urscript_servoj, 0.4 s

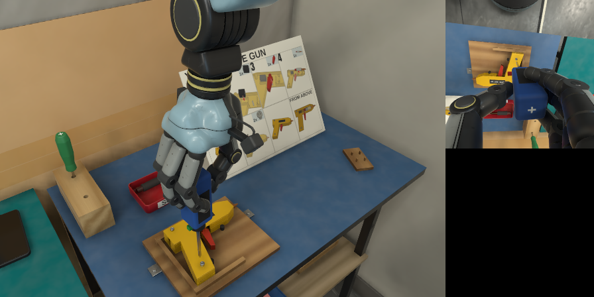R joints 32 17 28 122 -3 41 -90, 585 -36 995, 4 10 -99, 4 99 11, 36, tips 0 -21 174, 30 15 176, 0 38 179, -30 15 177. Torso joints 473. Camera 233 230 1407, 59 -53 -60, -67 -74 -1
servoj([0.5542, 0.3025, 0.4905, 2.1320, -0.0519, 0.7080, -1.5793])
rq_move(195)
set_thumb([0.000, -0.021, 0.174])
set_index([0.030, 0.015, 0.176])
set_middle([0.000, 0.038, 0.179])
set_ring([-0.030, 0.015, 0.177])
set_torso([0.473])

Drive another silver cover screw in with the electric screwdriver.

servoj([0.5693, 0.3093, 0.4936, 2.1454, -0.0397, 0.6961, -1.6001])
rq_move(221)
set_thumb([0.000, -0.005, 0.167])
set_index([0.030, 0.013, 0.175])
set_middle([0.000, 0.013, 0.173])
set_ring([-0.030, 0.014, 0.176])
